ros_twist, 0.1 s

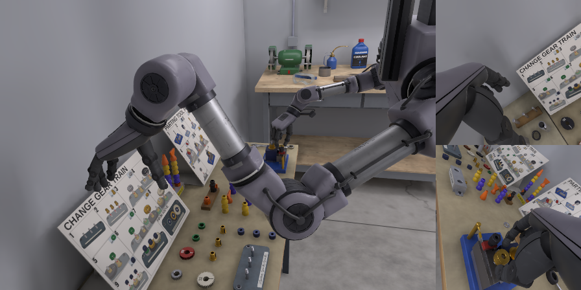R 409 -419 95, 10 10 -99, 70 70 14, 18, tips 15 23 124, 22 70 126, 5 43 74, -11 40 66, -27 37 60. L 593 424 436, 0 0 -100, -100 0 0, 96, tips 15 12 123, 26 -105 124, 5 -106 125, -16 -106 122, -40 -102 103. Base. Camera 272 868 759, 28 -85 -45, -96 -28 -8

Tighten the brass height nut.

right_twist: {linear: {x: 0.002, y: -0.002, z: -0.005}, angular: {x: -0.27, y: 0.30, z: 0.00}}
right_gripper: {position: 0.013}
right_thumb: {thumb_x: 0.000, thumb_y: 0.000, thumb_z: 0.000}
right_index: {index_x: -0.001, index_y: 0.010, index_z: 0.003}
right_middle: {middle_x: 0.000, middle_y: 0.000, middle_z: 0.000}
right_ring: {ring_x: 0.000, ring_y: 0.010, ring_z: -0.007}
right_little: {little_x: 0.000, little_y: 0.000, little_z: 0.000}
left_twist: {linear: {x: 0.000, y: 0.000, z: 0.000}, angular: {x: 0.00, y: 0.00, z: 0.00}}
left_gripper: {position: 0.096}
left_thumb: {thumb_x: 0.000, thumb_y: 0.000, thumb_z: 0.000}
left_index: {index_x: 0.000, index_y: 0.000, index_z: 0.000}
left_middle: {middle_x: 0.000, middle_y: 0.000, middle_z: 0.000}
left_ring: {ring_x: 0.000, ring_y: 0.000, ring_z: 0.000}
left_little: {little_x: 0.000, little_y: 0.000, little_z: 0.000}
cmd_vel: {linear: {x: 0.000, y: 0.000}, angular: {z: 0.00}}
